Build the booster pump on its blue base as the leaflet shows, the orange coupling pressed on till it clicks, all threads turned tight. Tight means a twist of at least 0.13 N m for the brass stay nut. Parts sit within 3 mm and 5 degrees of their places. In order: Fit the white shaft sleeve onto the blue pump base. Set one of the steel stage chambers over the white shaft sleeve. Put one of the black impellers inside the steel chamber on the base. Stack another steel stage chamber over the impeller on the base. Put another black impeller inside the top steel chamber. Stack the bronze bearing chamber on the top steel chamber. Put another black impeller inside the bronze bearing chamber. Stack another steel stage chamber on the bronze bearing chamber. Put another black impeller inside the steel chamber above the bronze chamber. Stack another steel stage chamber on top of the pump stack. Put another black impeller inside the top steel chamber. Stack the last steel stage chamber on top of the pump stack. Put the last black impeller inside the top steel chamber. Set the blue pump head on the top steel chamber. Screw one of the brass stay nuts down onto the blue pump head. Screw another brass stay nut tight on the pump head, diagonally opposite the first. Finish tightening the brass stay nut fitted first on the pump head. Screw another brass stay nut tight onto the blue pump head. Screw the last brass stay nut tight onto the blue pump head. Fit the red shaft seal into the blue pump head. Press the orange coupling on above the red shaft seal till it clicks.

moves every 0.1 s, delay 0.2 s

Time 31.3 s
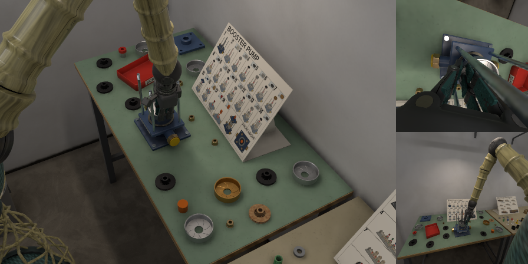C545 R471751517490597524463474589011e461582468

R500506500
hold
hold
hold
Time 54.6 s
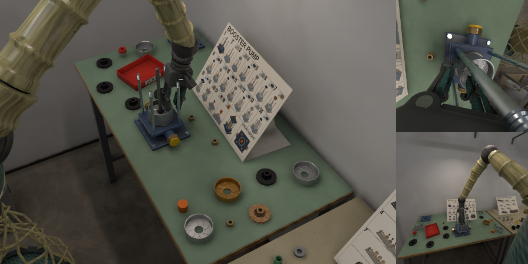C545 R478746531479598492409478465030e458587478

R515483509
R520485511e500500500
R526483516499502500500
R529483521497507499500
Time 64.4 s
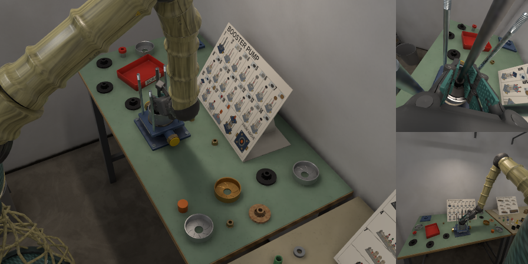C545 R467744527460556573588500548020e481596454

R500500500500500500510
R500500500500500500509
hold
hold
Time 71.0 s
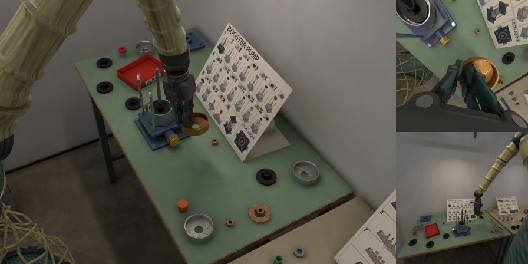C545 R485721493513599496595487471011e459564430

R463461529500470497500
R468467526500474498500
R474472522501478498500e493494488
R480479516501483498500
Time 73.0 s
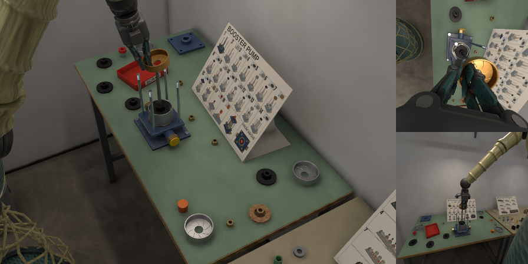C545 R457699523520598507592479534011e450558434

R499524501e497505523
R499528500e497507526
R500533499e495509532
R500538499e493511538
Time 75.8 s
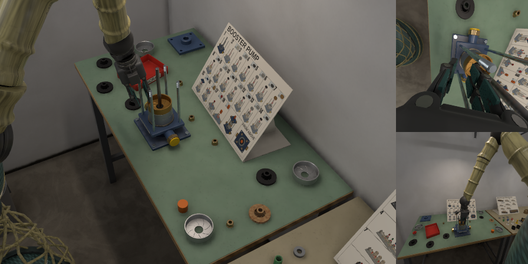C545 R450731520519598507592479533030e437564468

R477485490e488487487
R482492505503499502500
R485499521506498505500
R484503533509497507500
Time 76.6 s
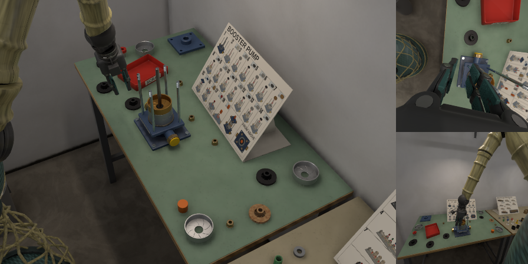C545 R433727532508597524592484535030e430561469

R475522552517494512500e457524557
R475530554518494512500e475537558
R477537551518494513500e493547555
R479539546517495513500e508552548
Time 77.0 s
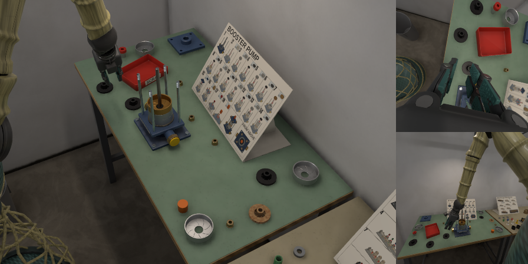C545 R422736553489589545591491540030e415571491

R480536541516495512500e519552538
R482531535514496510500e523548529
R485526529512496508500e522543522
R489521523509497507500e518535516
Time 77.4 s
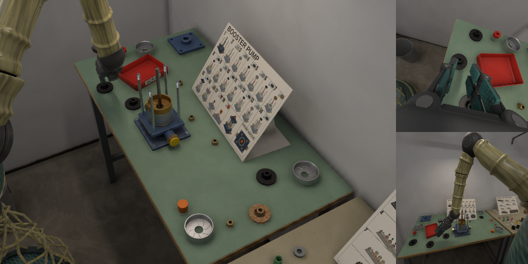C545 R413751571471574561589498545030e421592508

R492515516507498505500e514527511
R495509510505499503500
hold
R499501501
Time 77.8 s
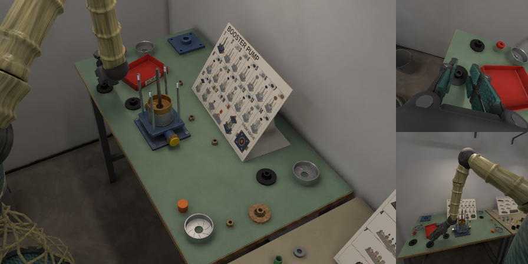C545 R409758579463564567588500548030e427603513

hold
hold
hold
hold
hold
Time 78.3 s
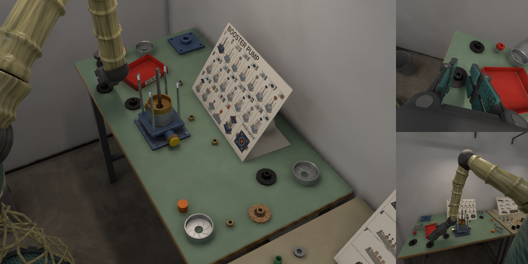C545 R409758579463564567588500548030e428604513

R496510505500500500506
R492520511
R491523513
R493518512
R496509506
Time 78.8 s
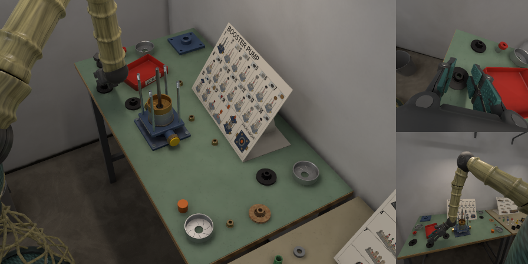C545 R407763582463564567587500549036e427610517

hold
R500500499
hold
hold
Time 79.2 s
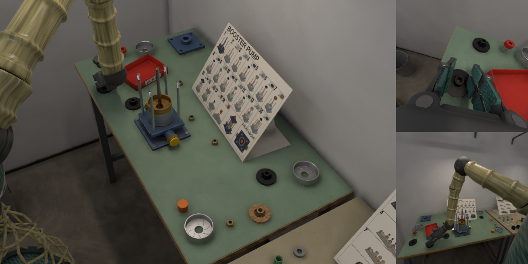C545 R406767584463564567588500548036e426613518

hold
R500499500500500500476
hold
hold
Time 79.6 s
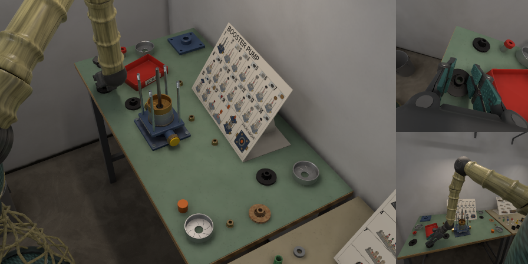C545 R406767584463564567588500548031e426613518

hold
hold
hold
R500491499
R501474498e497476489
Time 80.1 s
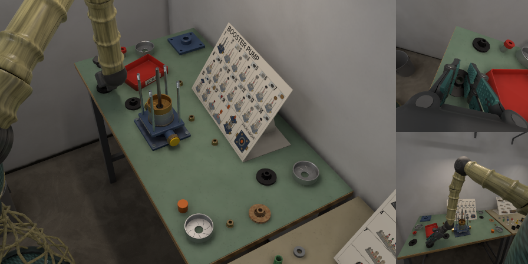C545 R406767584463564567588500548020e426613518

R507458492e500461479
R516449482e509453468
R524445474e516450459
R529445470e519451454
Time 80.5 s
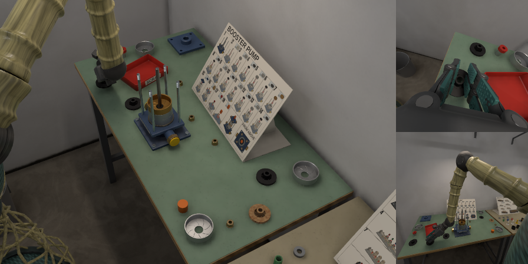C545 R409751581464564567588499548020e427598510

R530445469e519453449
R529445469e517455446
R529446469e514457443
R529446469e510459442
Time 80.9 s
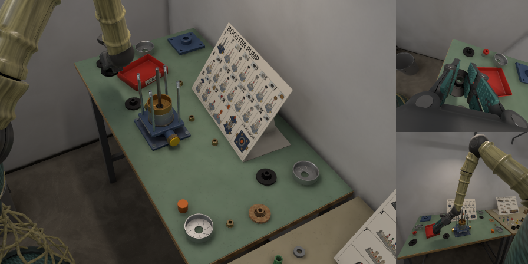C545 R420731569464564567588499548020e434578489

R530447468e505462441
R531448467e499464443
R534453464e496470447
R538460460e496475452
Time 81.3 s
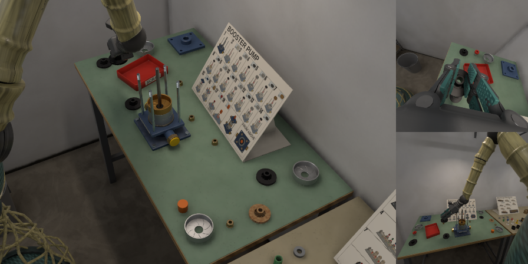C545 R433708555464564567588499548020e436561464

R542471456e500483458
R545482453e506490464
R544491453e511496470
R541497456e513499476
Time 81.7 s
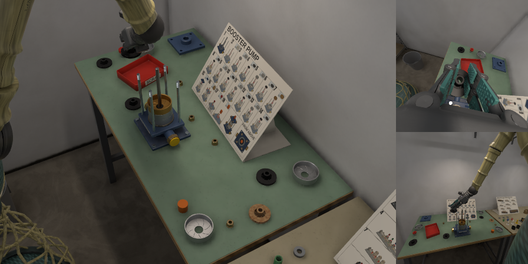C545 R449693538464564568588499548020e436553445

R536500462e513502482
R530502469e512503486
R521506478499500500500e511505492
R512511487e512507498
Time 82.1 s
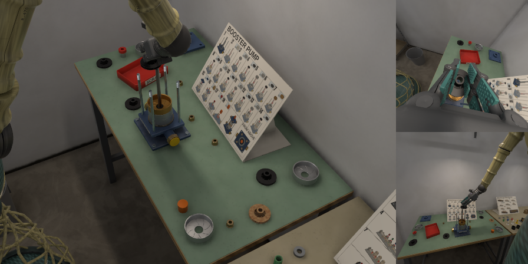C545 R466691520463564567588499548020e441553436

R506511495
hold
R499501500
hold
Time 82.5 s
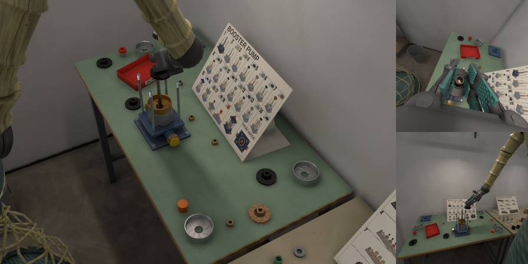C545 R471695515463564567588500548020e445555435

hold
hold
hold
hold
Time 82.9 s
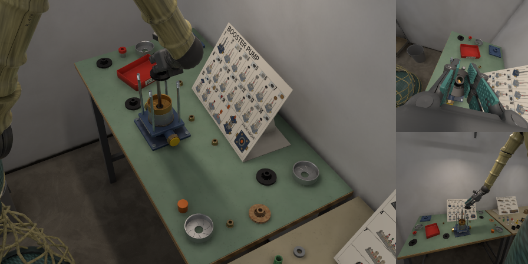C545 R471695515463565567588500548020e445555435

hold
R496501511
R493503522
R492503525
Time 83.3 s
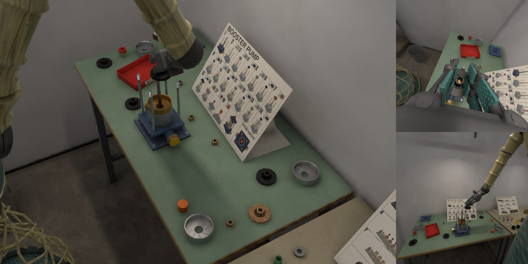C545 R470695516463564567588500548020e445555436

R493502521
R494502515
R496502511
R497504508e502503507
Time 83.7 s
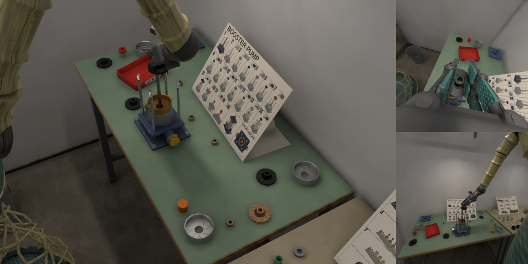C545 R467696525463565567588500548020e445557441

R498507505e504504507
R499508502e506505504
R500509500e507506502
R500512499e509507503
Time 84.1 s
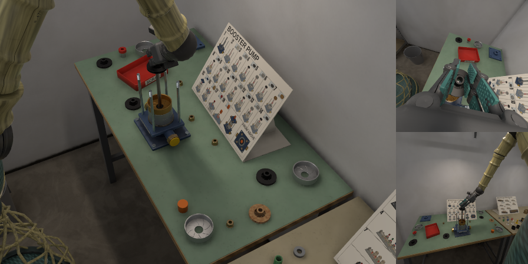C545 R466699528463564567588500548020e447558444

R500516500
R500521500
R500527500
R500535500e526524510
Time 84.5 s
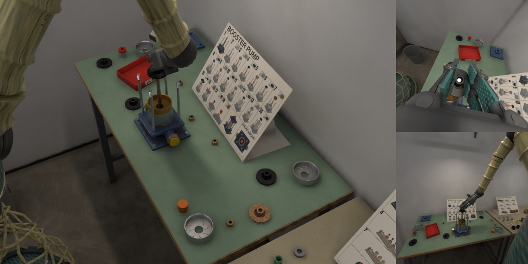C545 R467706528463564567588500548020e452563445

R500541500e529529512
R500545500e531533512
R500545500e530534512
R500539500e526531510
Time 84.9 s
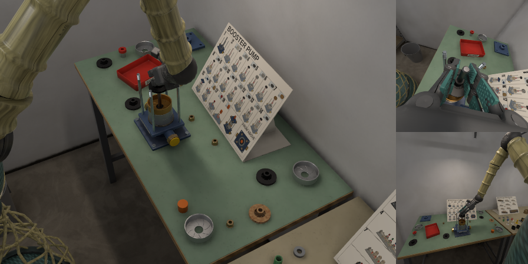C545 R467725528463564567588500548020e464575450

R500531500e520525508
R500521500
R500514500
R500507500
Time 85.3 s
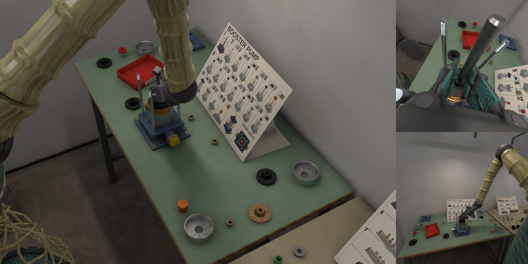C545 R467737528463564567588500548020e474586454

hold
hold
R500501500500500500510
hold
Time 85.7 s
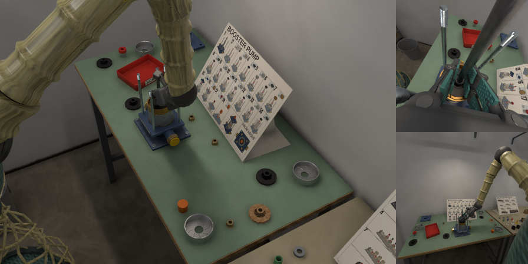C545 R467738528463564567588500548020e475587454

hold
hold
hold
hold
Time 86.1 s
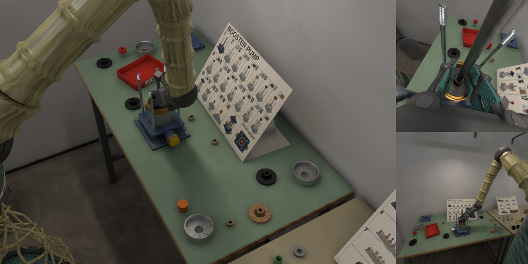C545 R467739528463564567588500548030e475588454

hold
R505488490
R511475479
R515468471e485472478
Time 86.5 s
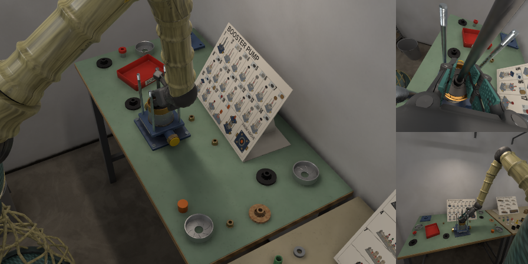C545 R468737526463564567588500548030e474586452

R516469468e484473479
R516472471e485476480
R514476474e486480483
R513483473498501499500
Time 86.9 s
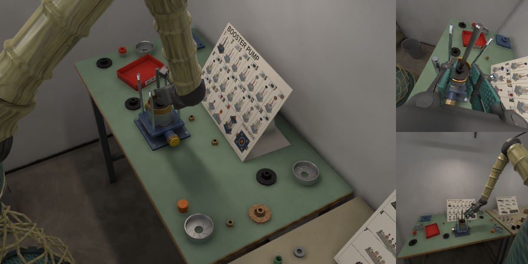C545 R474724513463564567588500548030e468575443

R511491471496503498500
R508502468493507497500
R507514464490509496500
R508522456487512495500e493495502
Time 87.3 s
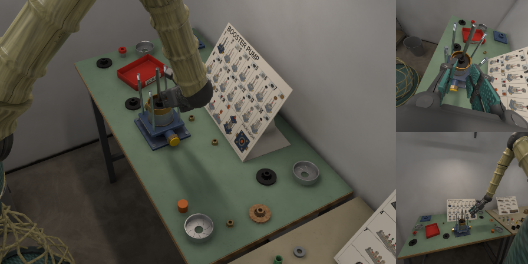C545 R479720501469569565590500543030e463569437

R509526448484514494500e494496505
R509528442482516495500e496498507
R509529439481517496500e498502511
R509530439481517496500e501507515
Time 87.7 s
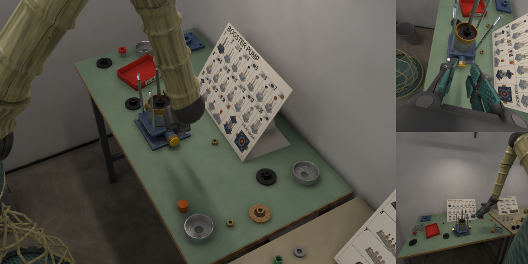C545 R483731479486583554597500524030e461567438

R510530439480517497500
R510530439480516499500
R509529440481516500500
R508526445482515501500e512522525
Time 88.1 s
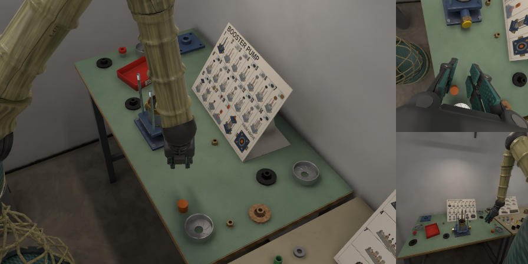C545 R488744453500595531600500500030e464571444

R507523450484514502500e511523526
R506519459486511502500e511522522
R505516467489509501500e510521519
R504512476492507501500e507517516
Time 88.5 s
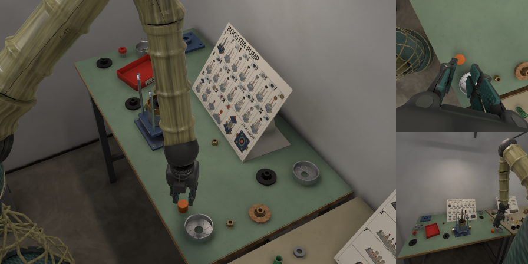C545 R491754432501600509598501480030e470581452

R502508483494505501500e504513513
R501503492e502506508
Re501502504
R499500500499500500500
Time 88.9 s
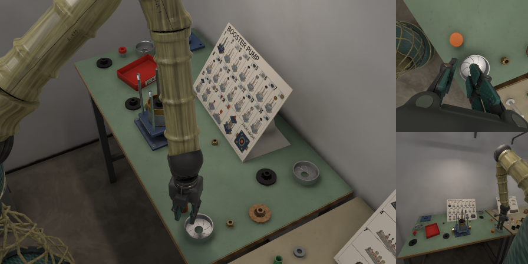C545 R492757424500600501596500472030e472586457

hold
hold
hold
hold
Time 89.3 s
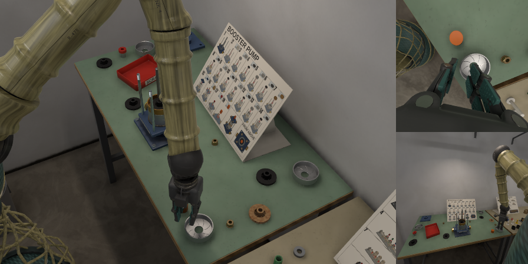C545 R492758424500600500596500472030e472586458

R500513501
R501527502
R501529500
R501522500
R499511501
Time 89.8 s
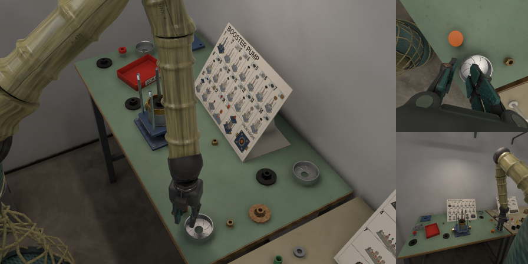C545 R492765425500600500596500472030e479593455

hold
hold
hold
R500501500500500500470
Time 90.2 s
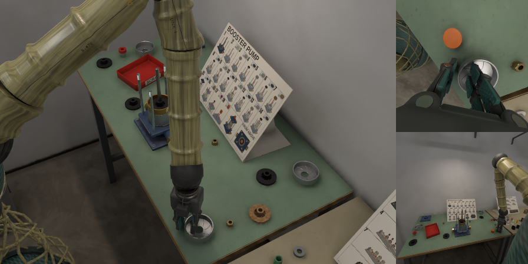C545 R492769425500600500596500472030e480596456

R500500500
hold
hold
R499496500
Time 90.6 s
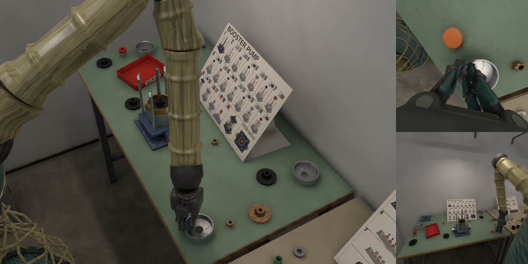C545 R493770425500600500596500472011e481597456

R499483502500499500500
R499467507500496499500
R498455520500486498500
R495452534500476498500
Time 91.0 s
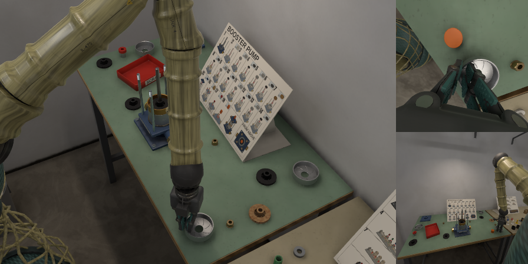C545 R493765425500600500596500473011e477589453

R495453544499470498500e438468546
R495455548500467498500e435473545
R495456549501465498500
R495456548501465498500
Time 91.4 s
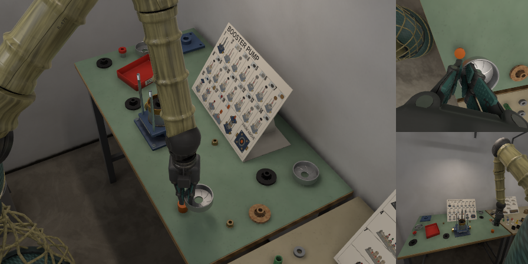C545 R491746440503600500600497510011e452575470

R495457549501466498500
R495457551502465498500
R495459552502465498500e451480502
R496461553503465498500e457484499
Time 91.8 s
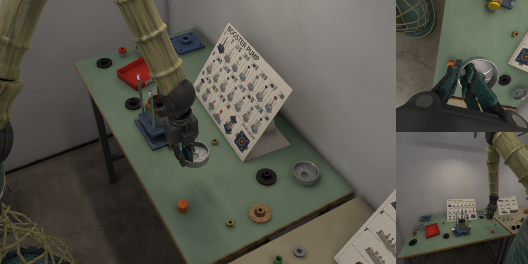C545 R489725464505600503577494563011e426564477

R495465556503465499500e466486496
R495467558503465499500e475487492
R495471560503465500500e484490491
R495475559504466500500e492493491
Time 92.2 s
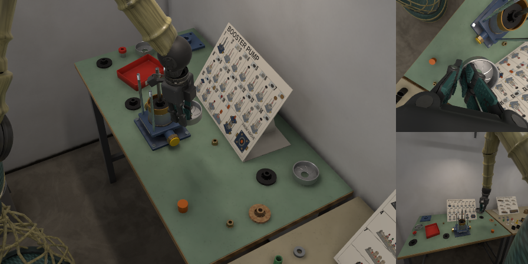C545 R486710487504600508535492593011e409558478

R496479555504469500500e498495492
R496482550503473500500
R497485542503477500500
R497487534503481501500
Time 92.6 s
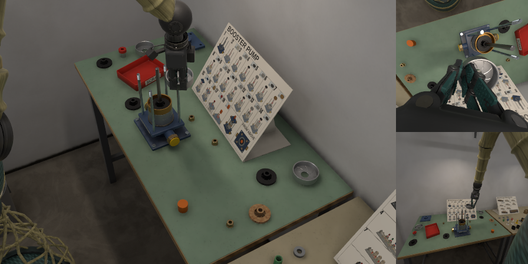C545 R484701510499599511490489599011e406557476

R498490524503487501500
R499493516502491500500
R499496509501495500500
hold
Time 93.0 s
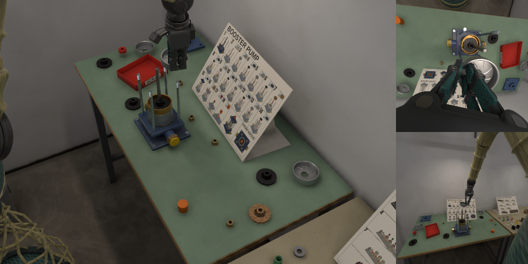C545 R483697520496599512471487595011e407556475

hold
hold
hold
R499499500501500500500
